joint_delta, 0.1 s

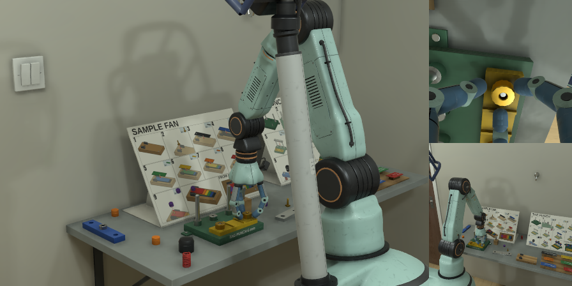R joints 6 5 134 2 30 -163, 304 -35 51, 1 0 -100, -91 41 -1, 35, tips 0 -26 146, 22 12 147, -22 12 146. Torso joints 187. Base. Camera -838 1209 685, 69 -68 -25, -70 -71 0

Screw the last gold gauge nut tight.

R500500500500500502498t500502500i498499500m502499500 B500500500
